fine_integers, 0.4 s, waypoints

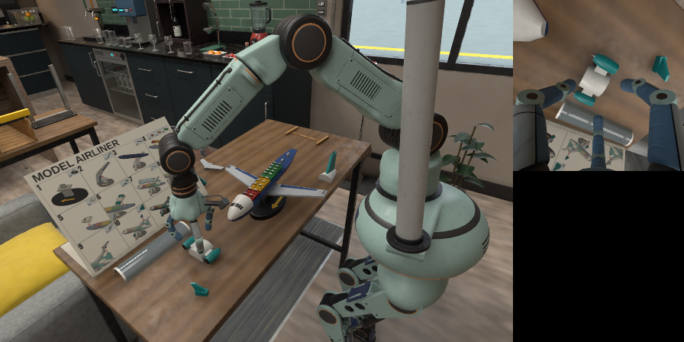R 351 439 71, 0 0 -100, 1 100 0, 74, tips 0 -45 146, 39 22 146, -39 22 146. Base. Camera -136 785 631, 52 -66 -54, -81 -59 -5
35145,43875,7057,106,31414,-51,7383,0,-4517,14641,3895,2229,14642,-3891,2201,14603,0,0,0

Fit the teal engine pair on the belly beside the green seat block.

35446,43758,2957,78,31395,96,7429,0,-4539,14643,3795,2229,14642,-3924,2208,14606,1,1,0
